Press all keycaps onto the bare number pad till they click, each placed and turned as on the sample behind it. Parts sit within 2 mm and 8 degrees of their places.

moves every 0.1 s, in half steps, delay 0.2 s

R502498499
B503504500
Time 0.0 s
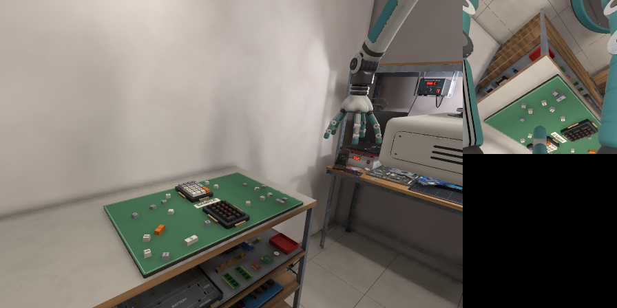C516 R608538464500600500420500440158t500410647i585472647m553573647r447573647l415472647e612402393

B511514500
B520525500
B524529500
B521525500
B511514500
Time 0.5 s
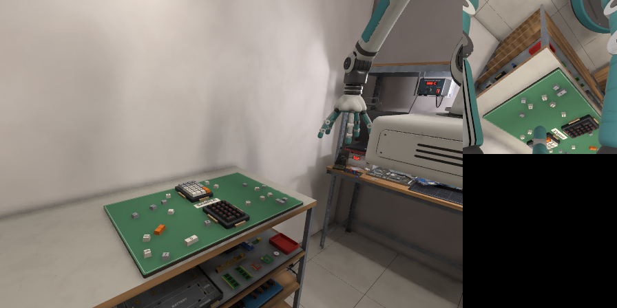C516 R599537464500600500420500440158t500410647i585472647m553573647r447573647l415472647e605402393

hold
hold
hold
hold
hold
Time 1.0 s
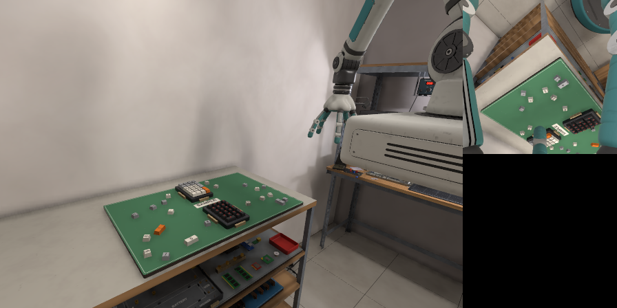C516 R593537464500600500420500440158t500410647i585472647m553573647r447573647l415472647e597402393

hold
hold
hold
hold
hold
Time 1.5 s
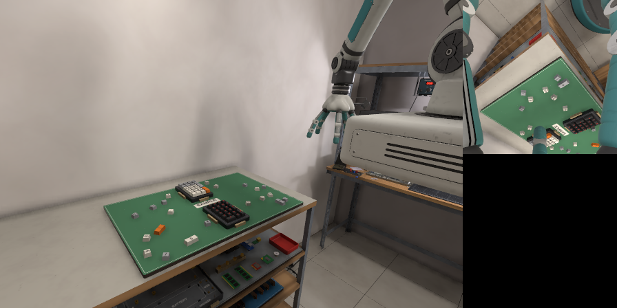C516 R592538465500600500420500440158t500410647i585472647m553573647r447573647l415472647e597402394

Re501506494
Re500510490
R500496497e501514484
Re500516483
Re502518482
Re501522480
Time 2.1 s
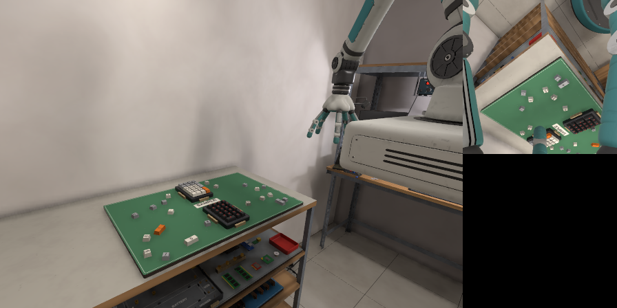C516 R592538464500600500420500440158t500410647i585472647m553573647r447573647l415472647e597404392

R502498499e502526479
Re503528476
Re503530476
Re503532476
Re501532477
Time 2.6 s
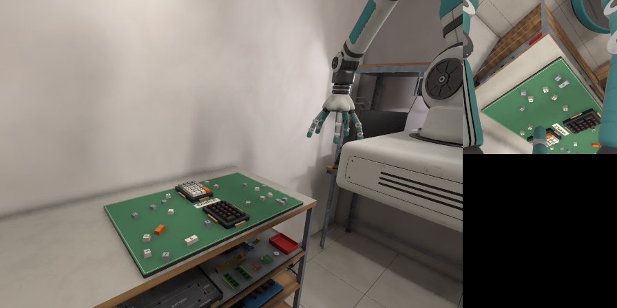C516 R592537465500600500420500440158t500410647i585472647m553573647r447573647l415472647e597410386

Re501532477
Re502534479
Re502534479
Re501534480
Re501534480
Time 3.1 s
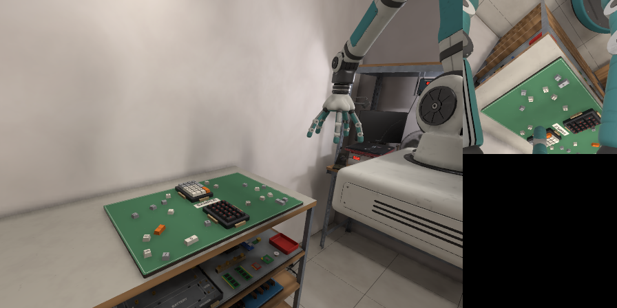C516 R592537465500600500420500440158t500410647i585472647m553573647r447573647l415472647e597419379

Re502536482
R502500499e502536482
Re501532484
Re500526490
Re500520493
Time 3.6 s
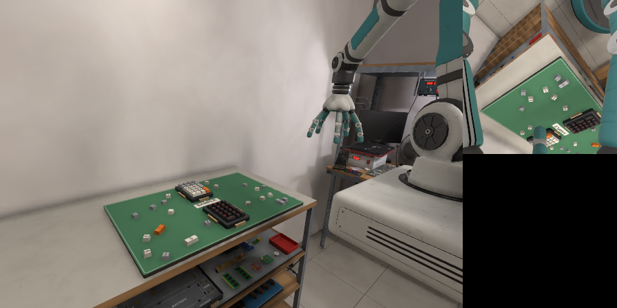C516 R592537464500600500420500440158t500410647i585472647m553573647r447573647l415472647e598428374

Re501516494
hold
Re499508498
hold
hold
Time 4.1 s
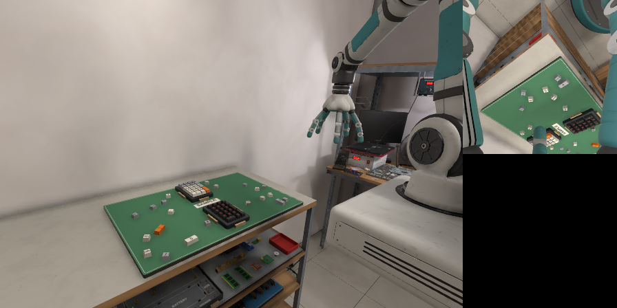C516 R592537464500600500420500440158t500410647i585472647m553573647r447573647l415472647e598433372

R502500499
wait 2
Ri501500500l499500500
Ri506498497l494498497
Ri515495492l485495492
Ri518494489l482494489
hold
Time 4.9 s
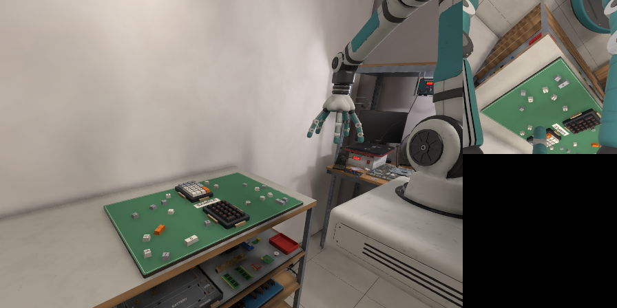C516 R592538464500600500420500440158t500410647i587472646m553573647r447573647l413472646e598434371

Ri515495489l485495489
Ri511496491l489496491
Ri507498494l493498494
Ri503499497l497499497
Rt500502500m499498500r501498500
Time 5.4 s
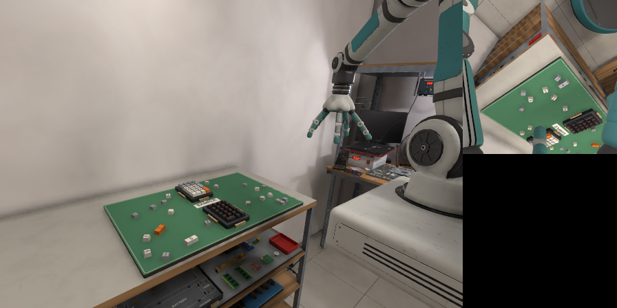C516 R592538464500600500420500440158t500410647i610464632m553573647r447573647l390464632e598434371

R497500500500502500500t500506500m497495500r503495500
R494504502500506500500t500509500m495493500r505493500
R490508503500510500500t500511500m494492500r506492500
R484510502500512500500t500510500m494491500r506491500
R478514503500516500500t500507500m493491500r507491500
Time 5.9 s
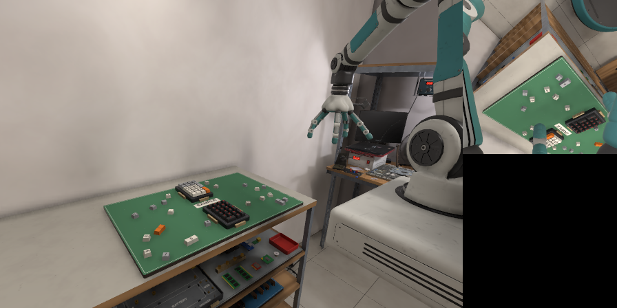C516 R591538465500600500418500443149t500417647i613463629m549567647r451567647l387463629e598434372

R475518506500522500500t500505500m494491500r506491500
R469522508501526502500t500505500m493491500r507491500
R463526507501528502500t500506500m493491500r507491500
R461528508500532500500t500507500m493491500r507491500
R460530509500534500500t500508500m493491500r507491500
